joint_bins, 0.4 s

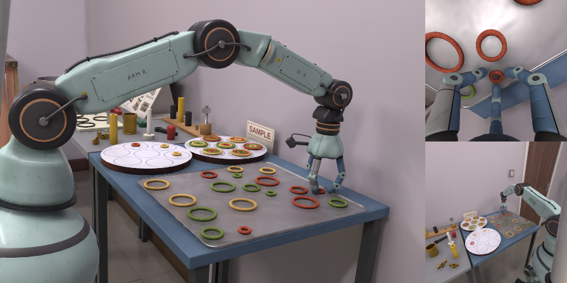R joints 18 53 53 3 66 -32, 614 -201 20, 0 0 -100, 98 22 0, 36, tips 0 -26 147, 23 13 147, -22 13 147. Torso joints 255. Base. Camera -294 -832 419, 62 74 -26, 78 -63 5

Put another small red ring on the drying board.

128 129 129 128 127 128 53 128 132 128 124 126 128 131 126 128 128 128 128 128
